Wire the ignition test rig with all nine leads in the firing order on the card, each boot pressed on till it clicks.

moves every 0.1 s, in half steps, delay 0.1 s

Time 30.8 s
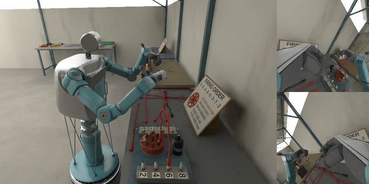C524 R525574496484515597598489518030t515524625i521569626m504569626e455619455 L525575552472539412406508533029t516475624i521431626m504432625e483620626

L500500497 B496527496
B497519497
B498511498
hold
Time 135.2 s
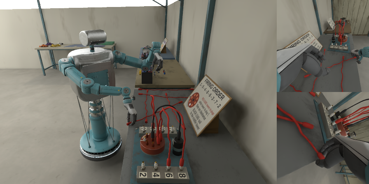C524 R482671502479596484557499418025t515527624i521569626m504566626e406611531 L532595581462587469437500578032t515477624i521430626m504429625e517608659

R499504501t500505500i500494500m500494500
Rt500504500i500493500m500494500
Rt500504500i500492499m500494500
Rt500499500i500491499m500499499
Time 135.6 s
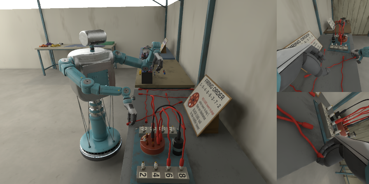C524 R482671502479597484557499418016t515531625i521564626m504561626e406610531 L532595581462587469437500578032t515477624i521430626m504429625e517608659

Rt500499500i500492499
Rt500503499i500499499m500498499
Rt501512497i500495498m501495499
Rt502519494i500490496m501493498
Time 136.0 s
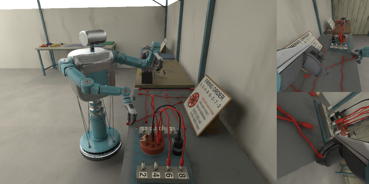C524 R482671502479597485557499418014t515531625i521561625m504560625e406611531 L532595581462587469437500578032t515477624i521430626m504429625e517608659

Rt502523492i499486495m501491497
hold
Rm500491496
hold
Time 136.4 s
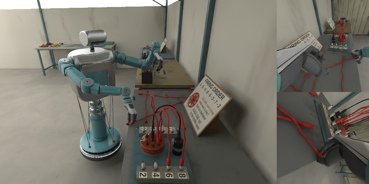C524 R482671502479596485557500418012t515533624i521560625m504559626e406611531 L532595581462587469437500578032t515477624i521430626m504429625e517608659

hold
hold
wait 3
R499492501 L508498486503500497500
R497474500 L519498460508500491500
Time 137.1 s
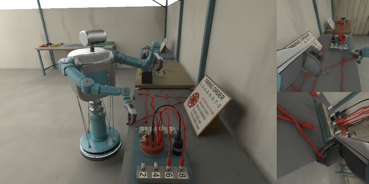C524 R482671502478596485557500418012t515533624i520560625m504559625e406610531 L532595581462587469437500578032t515477624i521430626m504429625e517607658

R494452494t501518494i500490497m500493497 L529500434514502483500
R488438489t501515495i500492497m500494497e484470468 L535500420518504475500
R472434477e469468454 L535516417519504474500
R451440465t501516495i500491497m501493497e450474445 L533540421519502474500
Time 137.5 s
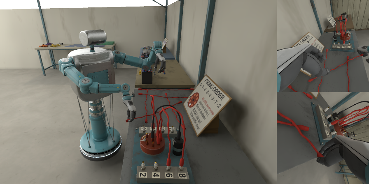C524 R480660501479597485557500418012t515532624i521560625m503559625e402605524 L539595568473594479439500579032t515477624i521430626m504429625e518600643

R434456451t501518494i500489496e432484441 L531564427519502474500
R425472443t501520493i499488496m501492497e423490444 L527578437518504473500
R419488440t501521493e418498450 L521588446516504474500
R419498440i499488496e417500457 L519594454515502476500
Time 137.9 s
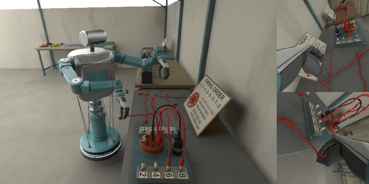C524 R466652490479597485557500418012t516532624i521560625m504559625e387603512 L545609554490599493441499580032t515477624i521430626m504429625e516601633

R418504439501498501500t501515495i500492497m500493497e417500463 L515600464515502478500
R418508439e417500471 L509602473515502478500
R422514443e423502479 L505602483512502481500
R431518448t501517495i500490497e432504485 L501600493505502489500
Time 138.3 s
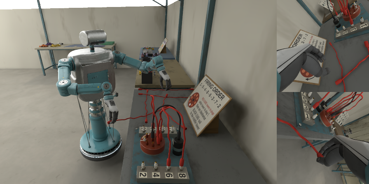C524 R449653478479597485558500418012t516532624i521560625m504559625e370603506 L549629547505600504442499581032t515477624i521430626m504429625e513608630

R444526458500500500500t500515495i500491497e446506490 L500594500
R458530469 L500582500
R475524482 L500558500
R488512492 L499530501
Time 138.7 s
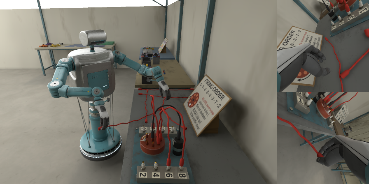C524 R438659470479597485558500418012t516532624i522560625m504559625e361605505 L549648547508599506442500582032t515477624i521430626m504429625e510616632

hold
hold
hold
hold
